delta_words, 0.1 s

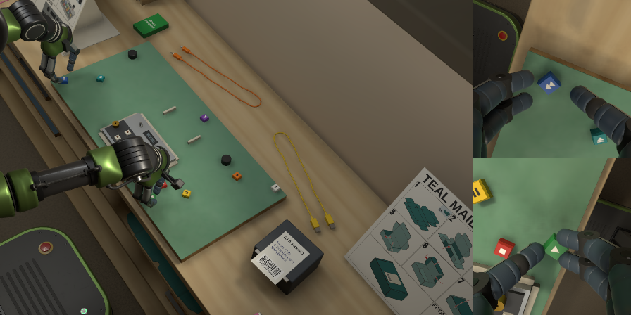R -81 1151 725, 0 100 0, -50 0 -86, 11, tips 0 -15 145, 12 13 147, -12 13 146. L -360 1160 1112, 0 100 0, 58 0 81, 33, tips 0 25 145, 12 -25 147, -12 -25 147. Base. Camera 1215, 8 80 59, 99 -10 0

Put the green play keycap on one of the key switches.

R left 7 up 13 away 20 ccw 26 close 11t500505498i500496499m500496499 L right 0t500500500i500500500m500500500 B500500500
